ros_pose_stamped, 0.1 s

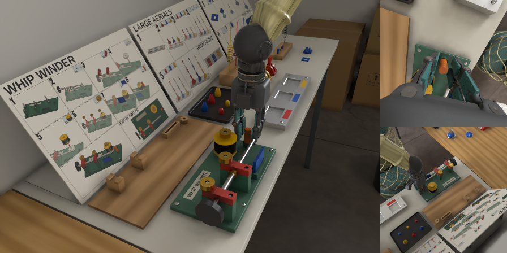R 726 -35 56, 0 1 -100, -100 7 0, 30. Camera 557 653 537, 36 -75 -55, -91 -40 -5
pose: {position: {x: 0.7257, y: -0.0351, z: 0.0563}, orientation: {x: -0.680, y: 0.733, z: 0.002, w: 0.003}}
gripper: {position: 0.0295}

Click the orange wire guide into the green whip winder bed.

pose: {position: {x: 0.7260, y: -0.0348, z: 0.0750}, orientation: {x: -0.681, y: 0.733, z: 0.002, w: 0.002}}
